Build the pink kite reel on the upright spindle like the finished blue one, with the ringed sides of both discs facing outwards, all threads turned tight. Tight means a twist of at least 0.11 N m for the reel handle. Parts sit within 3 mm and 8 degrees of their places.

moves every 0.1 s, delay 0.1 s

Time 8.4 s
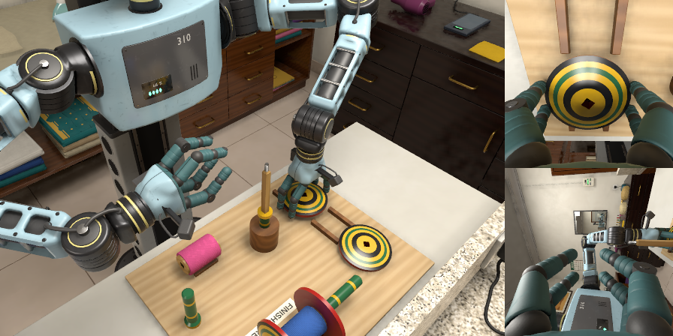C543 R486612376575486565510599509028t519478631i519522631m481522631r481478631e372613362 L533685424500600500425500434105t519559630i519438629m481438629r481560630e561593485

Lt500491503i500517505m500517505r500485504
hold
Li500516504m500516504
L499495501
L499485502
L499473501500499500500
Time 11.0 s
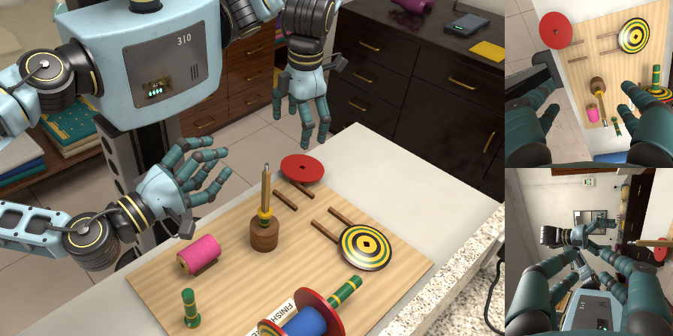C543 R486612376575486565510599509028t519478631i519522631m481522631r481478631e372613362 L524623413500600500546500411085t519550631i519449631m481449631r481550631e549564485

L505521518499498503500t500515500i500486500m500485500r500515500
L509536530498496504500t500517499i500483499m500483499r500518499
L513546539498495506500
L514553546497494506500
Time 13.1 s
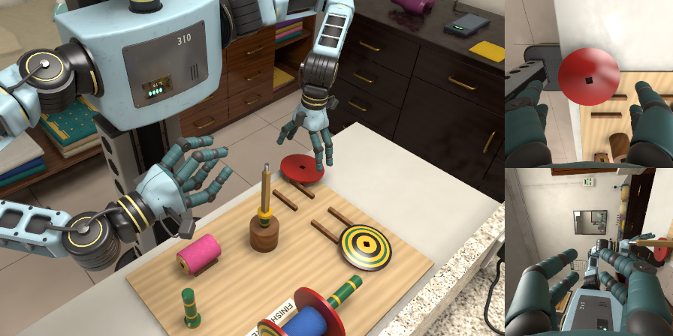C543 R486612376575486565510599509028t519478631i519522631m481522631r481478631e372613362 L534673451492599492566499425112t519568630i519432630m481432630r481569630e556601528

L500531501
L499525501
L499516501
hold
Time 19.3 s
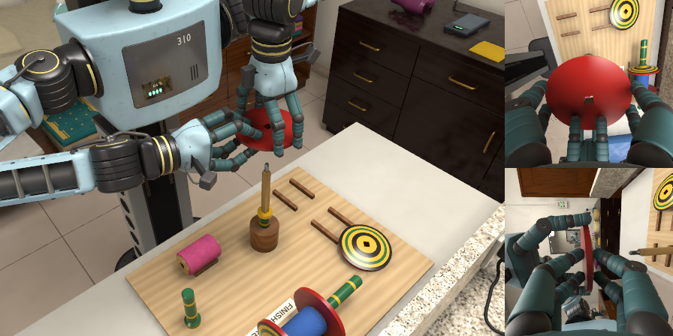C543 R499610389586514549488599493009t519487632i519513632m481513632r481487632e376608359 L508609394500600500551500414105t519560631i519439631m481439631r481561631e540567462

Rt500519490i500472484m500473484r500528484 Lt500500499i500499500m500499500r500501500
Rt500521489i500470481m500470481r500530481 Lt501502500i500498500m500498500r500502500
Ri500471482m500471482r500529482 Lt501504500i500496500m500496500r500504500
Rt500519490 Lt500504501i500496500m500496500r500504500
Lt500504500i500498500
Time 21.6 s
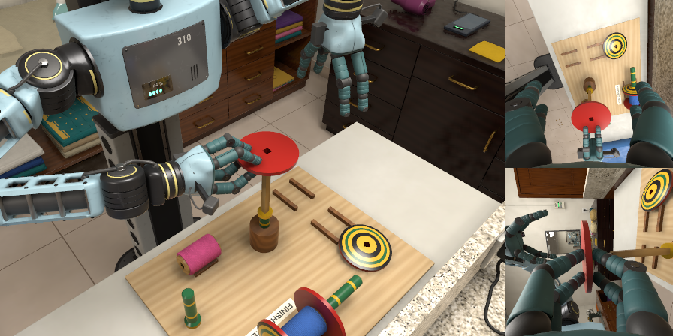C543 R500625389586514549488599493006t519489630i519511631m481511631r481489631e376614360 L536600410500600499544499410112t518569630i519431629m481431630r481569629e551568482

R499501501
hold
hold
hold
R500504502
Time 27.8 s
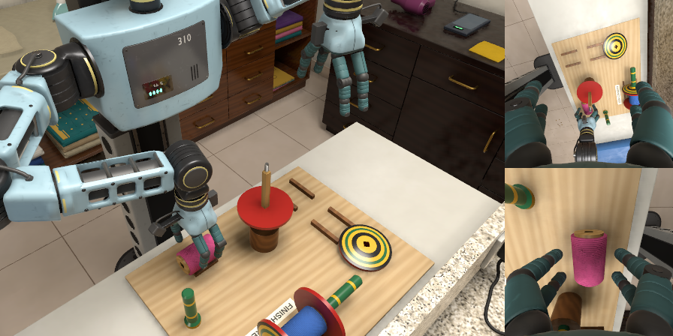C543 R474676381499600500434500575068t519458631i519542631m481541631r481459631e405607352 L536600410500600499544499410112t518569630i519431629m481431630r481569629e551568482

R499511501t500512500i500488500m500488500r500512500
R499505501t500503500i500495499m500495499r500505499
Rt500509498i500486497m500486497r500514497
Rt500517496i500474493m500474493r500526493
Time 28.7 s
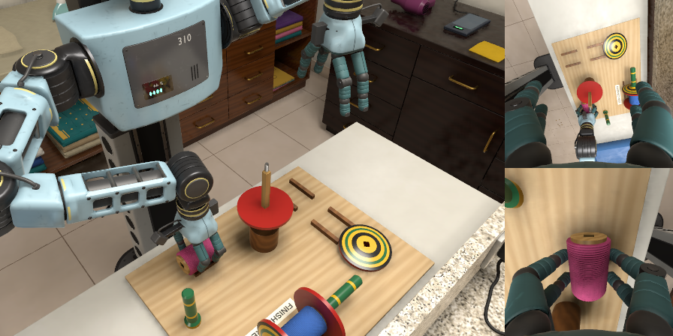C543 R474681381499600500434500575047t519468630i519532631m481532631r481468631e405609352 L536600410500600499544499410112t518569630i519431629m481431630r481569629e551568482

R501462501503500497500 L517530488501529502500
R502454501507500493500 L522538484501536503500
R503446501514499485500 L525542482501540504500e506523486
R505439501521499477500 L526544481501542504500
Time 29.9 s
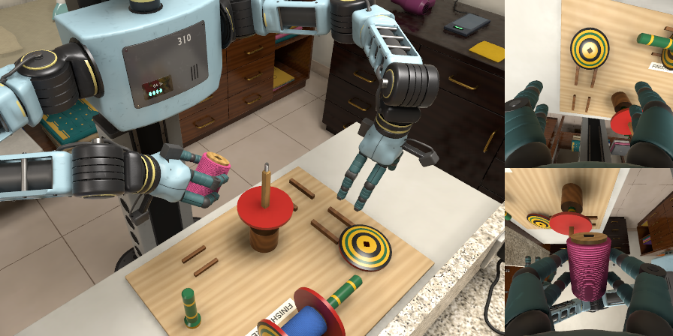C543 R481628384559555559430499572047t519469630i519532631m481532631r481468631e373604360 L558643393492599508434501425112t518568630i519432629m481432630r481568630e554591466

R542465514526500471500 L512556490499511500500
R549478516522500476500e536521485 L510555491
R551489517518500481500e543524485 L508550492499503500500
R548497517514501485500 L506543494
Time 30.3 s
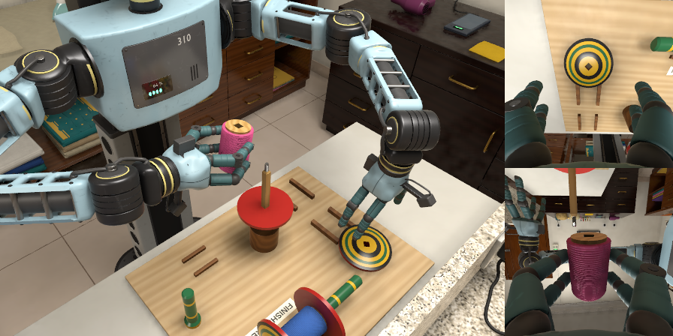C543 R495616389570517570429500571047t519469630i519532631m481532631r481468631e378609358 L562661390492599509425500434112t518568630i519432629m481432630r481568630e552599461

R536506514510501489500 L504528497
R522511510506501493500 L502514500499500499500
R511511507
L499500501
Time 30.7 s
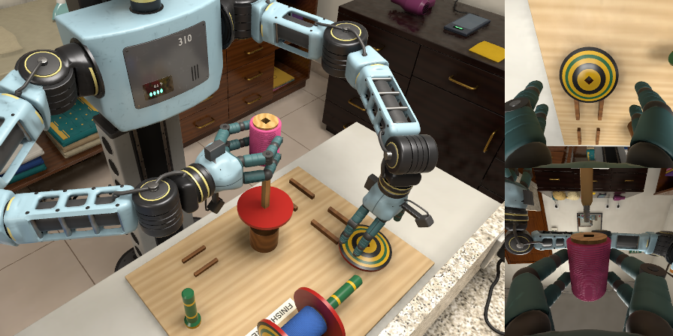C543 R506617393571501571429501571047t519469630i519532631m481532631r481468631e390616355 L564671388492599509425500434112t518568630i519432629m481432630r481568630e550605458

hold
hold
hold
hold
R499503501500501500500
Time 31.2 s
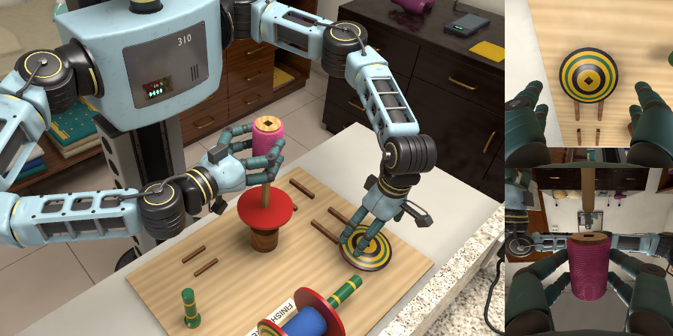C543 R507618393571500570430500571047t519469630i519532631m481532631r481468631e391618355 L563671388493599508425500434112t518568630i519432629m481432630r481568630e550605458

R499507501500502499500
R500510500
R500511501 L499501502
R500512501 L499511502
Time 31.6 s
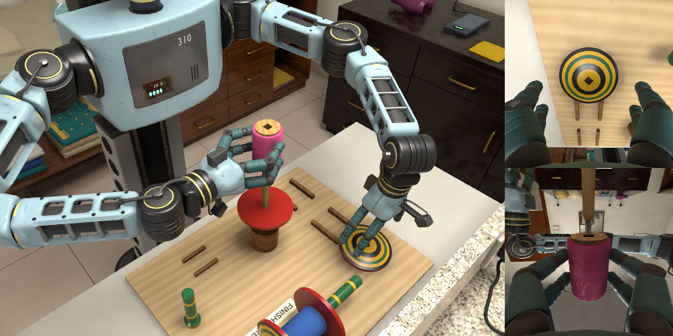C543 R507621393572499569431501572047t519469630i519532631m481532631r481468631e390619355 L563671388493599508425500434112t518568630i519432629m481432630r481568630e550605458

R500512501 L499522502
R500512501 L500531502
R500513501 L500534502
R499514501 L500531501500500500500
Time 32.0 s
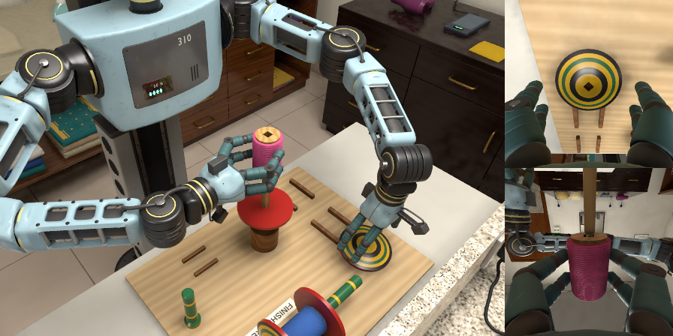C543 R507625393572499569431501572047t519469630i519532631m481532631r481468631e390621356 L563678388493599508425500434112t518568630i519432629m481432630r481568630e549608457

R499517502 L500526501
R499525502 L499517501
R500533501 L499509502500500500500t500494501i500503501m500509501r500491501
R500540501 Lt500488501i500509501m500515501r500484501
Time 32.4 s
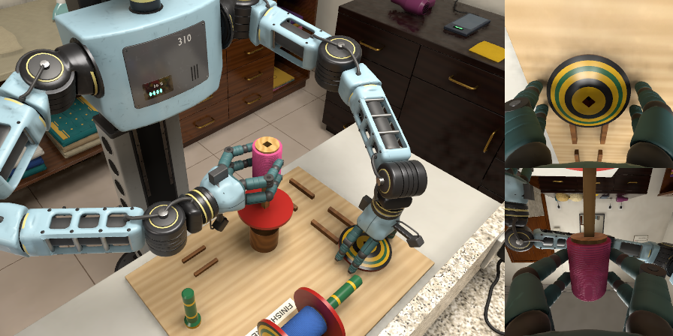C543 R507631393572499569431501572047t519469630i519532631m481532631r481468631e390623357 L563686388492599509425500434112t518568630i519432629m481433630r481568630e547612456

R500543501 Lt500489501i500515502m500514501r500485501
R499538502 Lt500494501i500514501m500500501r500499501
R499531502t500515497i500476494m500476494r500524494 Lt500497502i500505503m500508503r500494503
R499523501t500505500i500492499m500492499r500508499 Lt500493503i500509504m500514504r500487504
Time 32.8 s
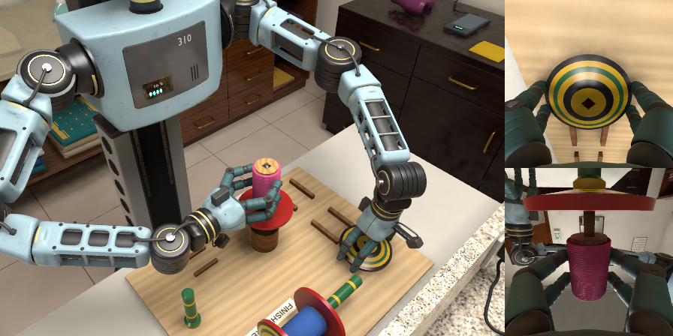C543 R507644393572499569431501572047t519469630i519532631m481532631r481468631e392629358 L563687388492599509425500434107t519562630i519438630m481438630r481561630e547613455

R500516501t500499500i500501500m500501500r500499500 Lt500488503i500515504m500520503r500480503
R500510501t500497500i500503500m500503500r500497500 Li500516504m500519503r500482503
Rt500495500i500505500m500505500r500495500 Lm500518503
Rt500493500i500507500m500507500r500493500
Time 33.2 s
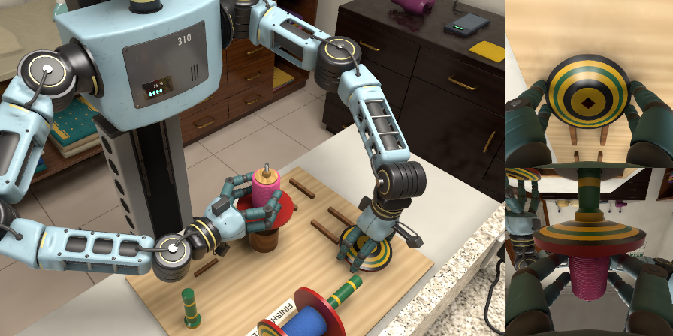C543 R507650393572499569431501572053t519466630i519535631m481534631r481466631e392632360 L563686388492599509425500434106t519560631i519438631m481439631r481559631e547613455

hold
Rt500497500i500503500m500503500r500497500
hold
R498499500 L499499501
R491497493 L499489501
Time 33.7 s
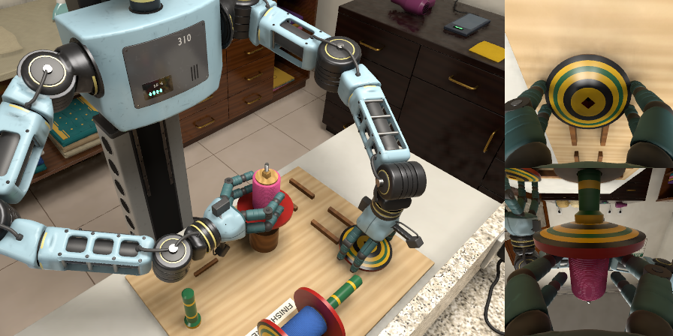C543 R507650393572499569431501572064t519460631i519540631m481540631r481460631e392632360 L563686388492599509425500434106t519560631i519438631m481439631r481559631e547613455

R482494485t500505500i500495500m500495500r500505500 L499477501
R473491476498499500500t500513500i500488500m500488500r500512500 L499466502
R467488471495496500500i500488500m500488500r500512500e481479497 L498459502500499500500
R468484469486489501500t500511500i500488500m500488500r500512500 L495456503500497500500
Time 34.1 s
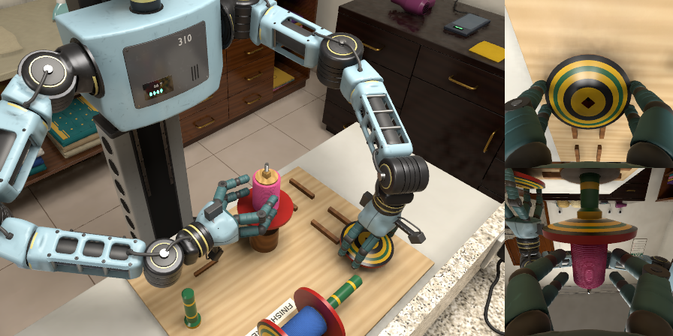C543 R503649389572500569431501572055t519465631i519536631m481536631r481464631e389630360 L563681388492599509425500434106t519560631i519438631m481439631r481559631e548610456

R473480470475482502500t500504500i500492499m500492499r500508499 L492453502500495499500
R478477472465476503500t500502500i500497500m500497500r500503500 L484447503499491499500
R482476475460472503500t500505499i500492498m500491498r500508498 L477441504499486498500e507469513
R483477476457471503500t500513497i500480494m500480494r500519494 L471436506499482498500e506467514
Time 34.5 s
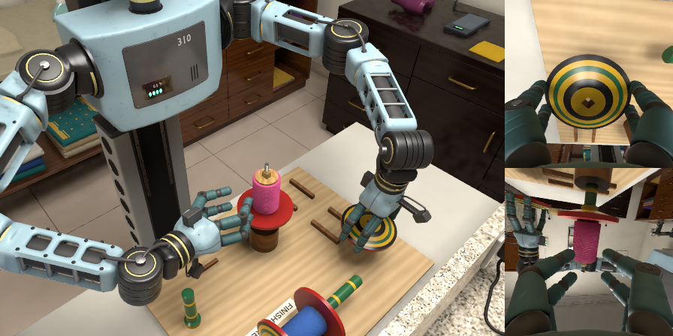C543 R493643379561516578421515559035t519474631i519525631m481525631r481475631e387621357 L561666388493599508428500430106t519560631i519438631m481439631r481559631e551603459

R483479477456470503500t500503500i500495499m500495499r500505499 L467434507499480498500e503466512
R482485476456470503500t500496502i500505502m500506502r500495502 L464434507499479498500e499466508
R481491476456470504500t500493502 L462435506499478498500
R479499475456471504500 L457439507499478497500
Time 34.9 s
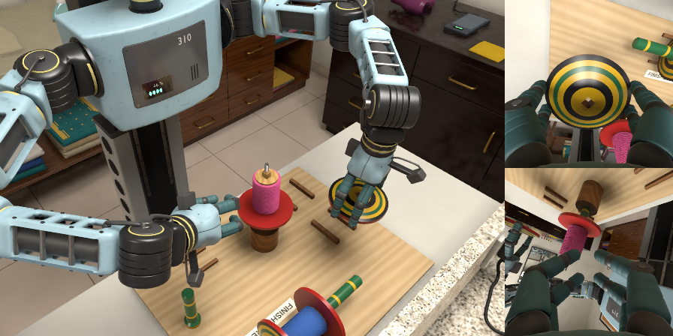C543 R487638371535555576407532519021t519480630i519517629m481516629r481483629e395611353 L551646390495600505444501417106t519560631i519438631m481439631r481559631e553592464

R477506474456470504500 L452445507499478497500
R475515473455470503500r500498500 L446455508499480498500
R474523473456470503500i500501500 L442466509499481498500
R474529473457471503500 L439479509499483499500
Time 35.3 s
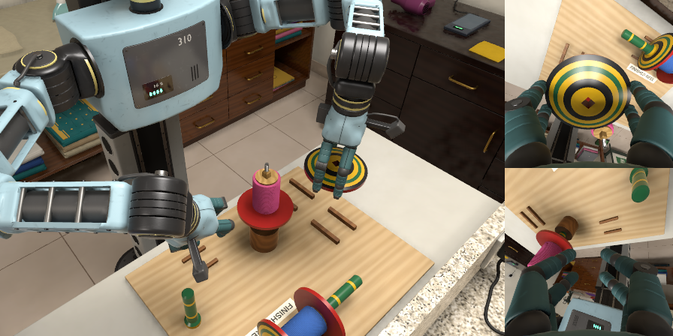C543 R480640362512586549408528473031t519476631i519523631m481524631r481477631e399604352 L537628391497600502465501406106t519560631i519438631m481439631r481559631e551582465

R475532474460473503500 L437490509499484499500
R481534481469479502500 L441498508499487499500
R487534488479486502500 L447502507499489499500
R494526495489492501500 L462508506499492499500
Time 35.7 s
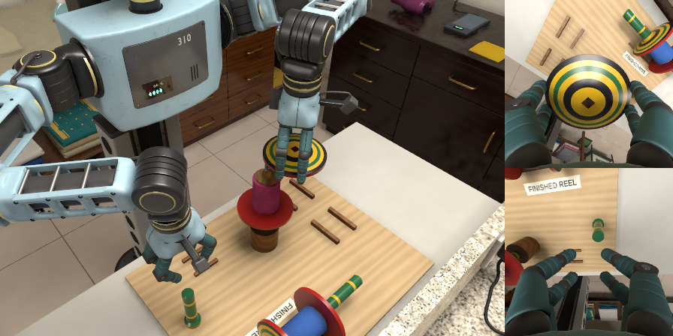C543 R471651352501600510420507440032t519476631i519524631m481524631r481476631e395603353 L518623393500600500483500401106t519560631i519438631m481439631r481559631e547577463

L477513504
L490512503
R500501502 Lt499490502i501515503m501519503r501483502
L499503502500500501500
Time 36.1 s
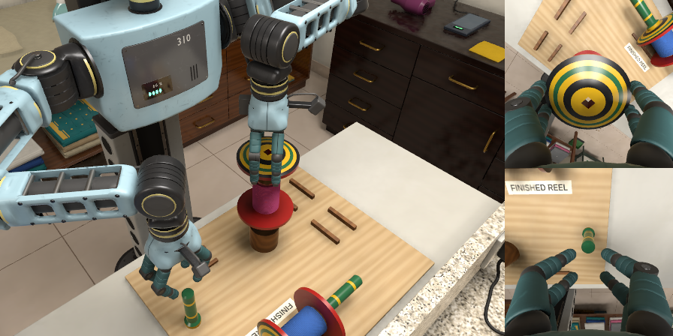C543 R470657350500600500425500434032t519476631i519524631m481524631r481476631e394605353 L508626394501600499490500401106t519560631i519438631m481439631r481559631e545577461

hold
hold
hold
R501513501 L500503502t499488502i501517503m501521503r501481503
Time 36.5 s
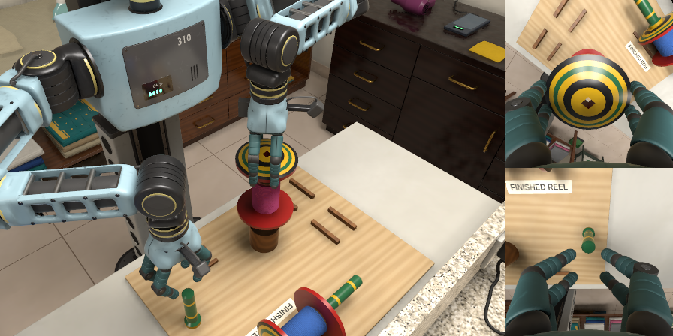C543 R470657351500600500425500434032t519476631i519524631m481524631r481476631e393605353 L508627394500600500490500401106t519560631i519438631m481439631r481559631e545577461

R501527501e501506500 L500507502500501499500t499487503i501518504m501523504r501480503
R500540501e502510500 L500510502i501519504m501523504r501479503
R500544501 L500512502i501519504m501523504r501479503
R499540501 L500512502i501519503m501523503r501479503
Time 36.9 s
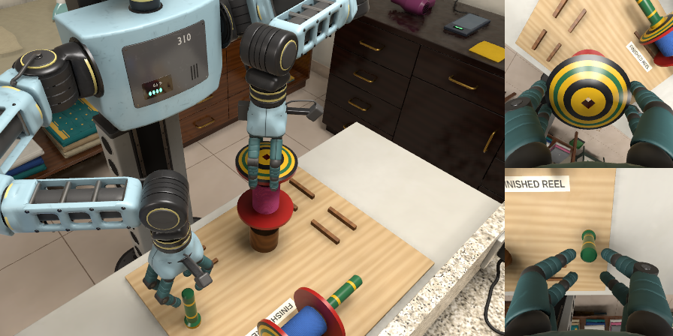C543 R470666350500600500425500434032t519476631i519524631m481524631r481476631e394607353 L508629394501600500489500401106t519560631i519438631m481439631r481559631e546578461

R500532501t500506500i500495500m500494500r500506500 L500512502i501518503m501523503r501479503
R499522502t500510500r500510500 L500511502
R500513501t500505500i500495500r500505500 L500512502t499490502i501514503m501517503r501484503
Rt500505500i500495500m500494500r500505500 L500512501t500497501i500504501m500506501r500495501
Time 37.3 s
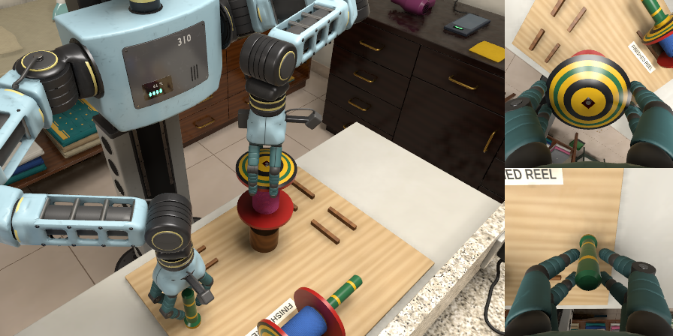C543 R470676350500600500425500434022t519483631i519520631m481519631r481482631e394610353 L508633394501600500489500401106t519560631i519438631m481439631r481559631e546580460

Rt500501500i500495500r500503500 L500511501t500501500i500499500m500499500r500501500
Rt500503499i500496499m500496499r500504499 L500508501t500503500i500497500m500497500r500503500
Rt500507497i500491496m500492496r500508497 Lt500505500i500495500m500495500r500505500
Rt500510496i500486494m500488494r500512495 Lt500507498i500494498m500494499r500508499
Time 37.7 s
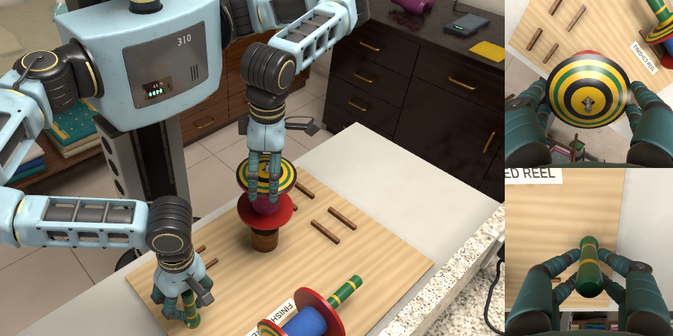C543 R470677350500600500425500434019t519483631i519518631m481514631r481486631e394611353 L508637394501600500489500401112t519563631i519435630m481436630r481562630e547581460

Lt500504499i500497499m500496499r500506499
Rt500510497i500485495m500492497r500508497 Li500499500m500498500r500503500
hold
R500495502t500515494i500477490m500488495r500513494 L500492502
R500488502t500519491i500471485m500483490r500518490 L500479502m500501500
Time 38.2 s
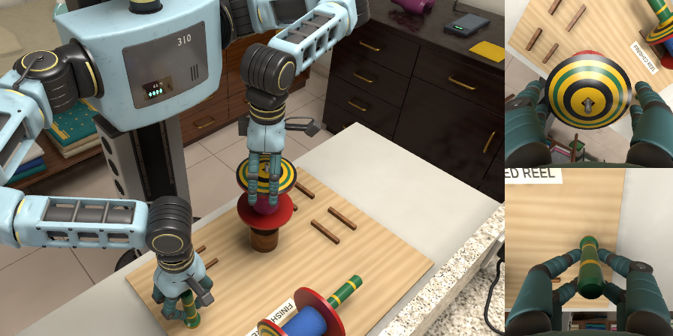C543 R470677350500600500425500434017t519485631i519517631m481506627r481494628e394611353 L508637394501600500489500401112t519568630i519431630m481431630r481569630e547581460

R500480502t500518492i500472486m500484491r500516491 L505468506499498505500t500488501i500513501m500513501r500487501
R500476502500499500500t500517493i500473487m500485492r500515492 L513463514496494513500i500514501m500513501r500486501e517495529
R501469503500492500500t500516494i500474488m500487493r500514493 L524469524492489523500t500487500i500513500m500513500r500487500e532507550
R503461504500482500500t500515494i500475489r500513493 L533481533489485531500t500488500i500511500m500512500r500489500
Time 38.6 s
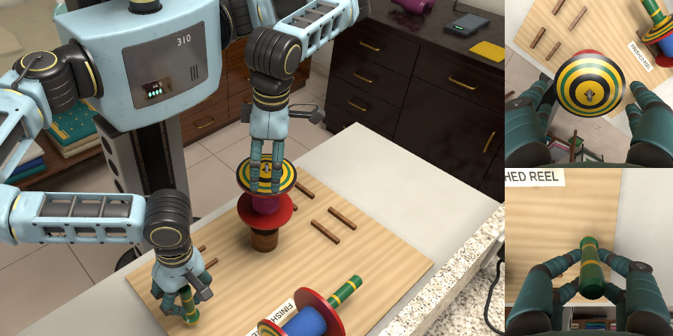C543 R470673350500600500425500434015t519486630i519517631m481505627r481495627e394609353 L509629395496600498491498400102t519559631i519440631m481440631r481560631e548579463

R506449507500470500500i500476489m500488494r500512493 L537495537487483537500t500488500i500511500m500512500r500489500
R508437508499460500500t500514494i500478490m500490495r500511494 L538503538487482540500t500496500i500503500m500502500r500497500
R508430510500453500500t500513495i500479491m500491496r500509495 L535511535486482541500t500494501i500511501m500511501r500489501
R509427511500449501500r500509496 L530517531486481541500t500496500i500504500m500505500r500496500
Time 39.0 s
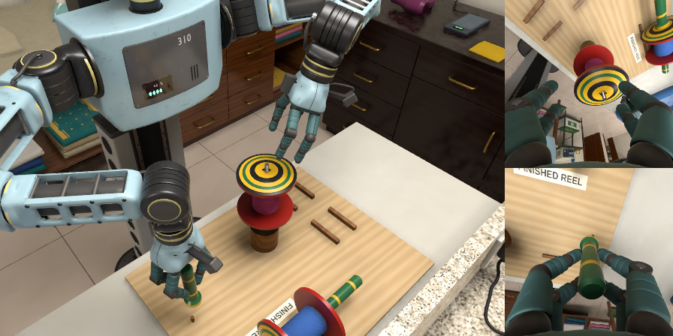C543 R471658352500600500445500416016t519486630i519517631m481506627r481495628e394605353 L519625405462591481512485402078t519546631i519452631m481452631r481548631e561589488

R511429513500447501500t500512496i500480492m500492496r500508496 L524524526487481540500i500504500r500496500
R515435517500447501500e527475499 L518531520487481540500t500497500i500504500m500504500r500496500
R520443521500447500500t500511496i500481493m500493497r500507497e530472501 L514537516487482540500t500488499i500519498m500518498r500481498
R524451525500447500500i500483493m500494497r500506497e532469503 L512540512486481540500t500496500i500505500m500506500r500495500
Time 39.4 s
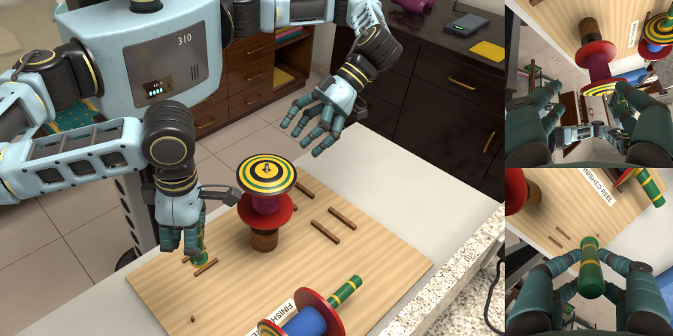C543 R475636356500600500499500400016t519485631i519517631m481506628r481494628e400597352 L526631414433561458539481410069t519542631i519457632m481458631r481543632e561603513

R528459529500447500500t500510497i500484494m500495498r500505498e533467506 L508542508486481540500t500503500i500497500m500496500r500503500
R531467533500447500500t500509497i500485495m500497499r500504498e535469508 L502543503487481539500i500491500m500491500r500509500
R534474537500447500500t500508497i500486495r500503499e539468512 L491538492489483533500
R537480539500447500500t500507497i500488495m500498499r500502499e542475513 L477527478492487523500
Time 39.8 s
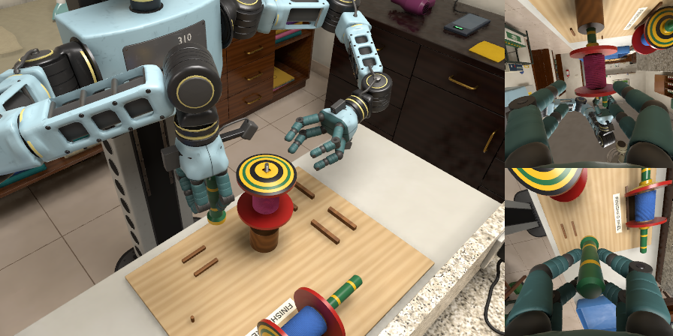C543 R484621364500600500555500417016t519485631i519518631m481506628r481494628e411587354 L529643416425520437563491423064t519541631i519461631m481461631r481539631e557612524

R539484540500448500500t500506498i500489496m500499500r500500499e546483515 L465515466496492513500
R539486541501449500500i500490497m500501500r500499500e548490516 L458506459
R536491538501453499500t500507498i500487496m500498499r500502499e544495516 L457501459
R532496534501460499500t500509497i500485495m500496498r500505498 L459498462
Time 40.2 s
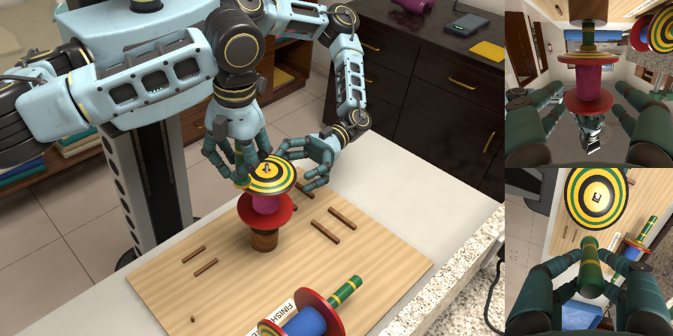C543 R496615377499600500592500461017t519485631i519518631m481507628r481493628e425580359 L521650407431500428572500431068t519542631i519458631m481458631r481542631e558621518

R526502529500469498500i500484494m500495498r500506498 L467497471
R521507524500476498500i500485494m500496498r500505498 L478496481
R515509518500484498500i500486495m500497499r500503499 L488496491t500489500i500512500m500512500r500488500
R509506511500490499500t500508497i500487495m500498499r500502499
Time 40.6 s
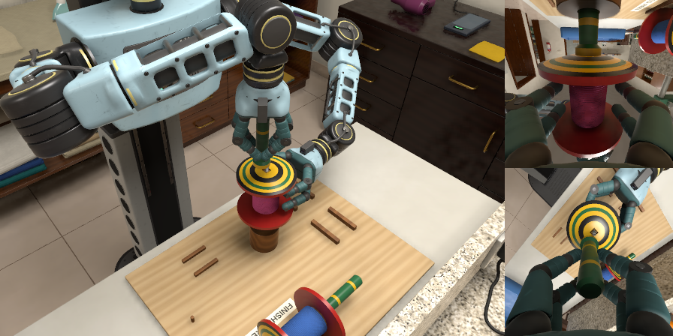C543 R506615387500600500600500500017t519485631i519517631m481507628r481494628e436580363 L511650396431500428572501431068t519542631i519458631m481458631r481542631e558626508

L497499499t500499500i500502500m500502500r500498500
Ri500488496m500499499r500501499 Lt500495499i500509499m500510499r500491499
Lt500486497i500522495m500522495r500478495
R498500500m500498499r500502499 Lt500477494i500534489m500534489r500466489
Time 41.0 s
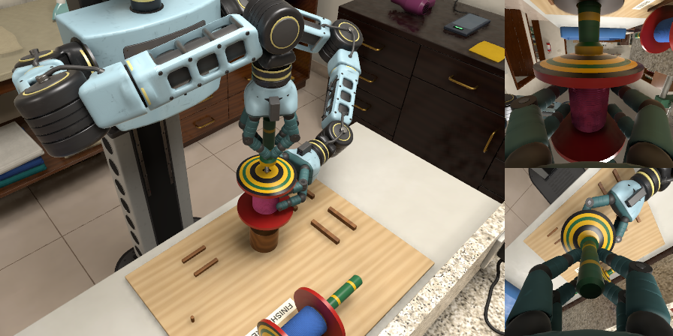C543 R509617390501600500600499509017t519485631i519517631m481507628r481493628e438581364 L510650396431500428572500431053t519535631i519466631m481466631r481534631e558626508

Rt500509497i500485495m500496499r500504499 Lt500479494m500533488r500466488
Rt500510497i500484494m500495498r500505498 Li500532489m500533489r500467489
hold
Rt500509497i500485494m500496498 Li500533489
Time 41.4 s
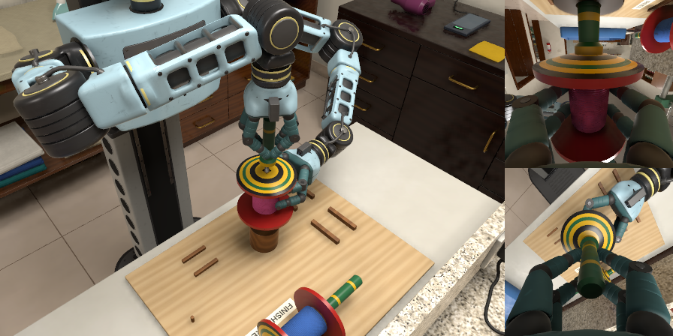C543 R508617390501600500600499508016t519485631i519518631m481507628r481494628e438581364 L510650395431500428572500431047t519531630i519468631m481468631r481532631e558626507

R498499500t500508497i500487495m500498499r500502499 L498499500
R497499499t500506498i500489496m500500501r500500499 L497499500
Rt500505498i500491497m500501501r500499501
Rm500502501r500498501
hold
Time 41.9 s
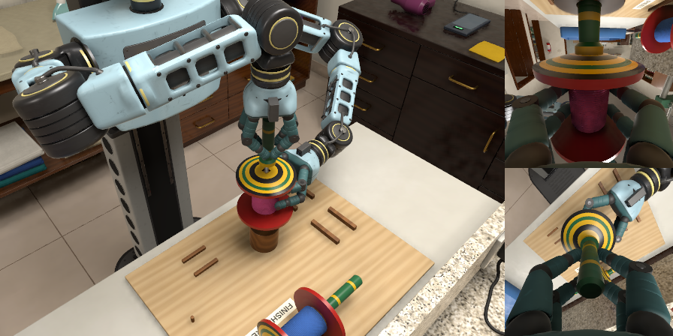C543 R508617390501600500600499508017t519485631i519518631m481508629r481492628e438581364 L509650395431500428572500431047t519531630i519468631m481468631r481532631e558626507

hold
R498502500t500506498i500489496m500499499r500502499
R497505500t500507498i500488496m500497499r500503499
R497508500t500508497m500497498
R498509500i500487495
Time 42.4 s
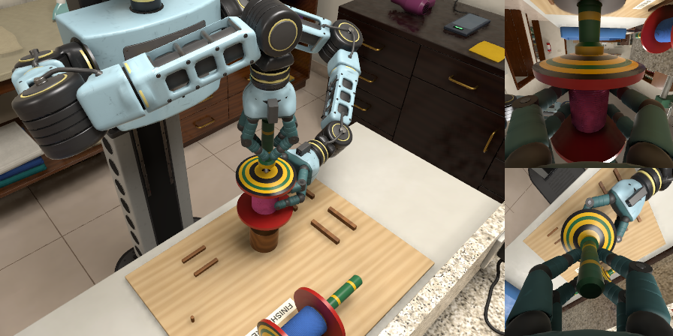C543 R508618390501600500600499508017t519485631i519518631m481508628r481493628e438581364 L509650395431500428572500431047t519531630i519468631m481468631r481532631e558626507

R499509500i500488496m500498499r500502499
R498508501500504500500
R495505502500525500500t500508497i500486495m500497499r500503498
R491503503500549500500m500496498r500504498
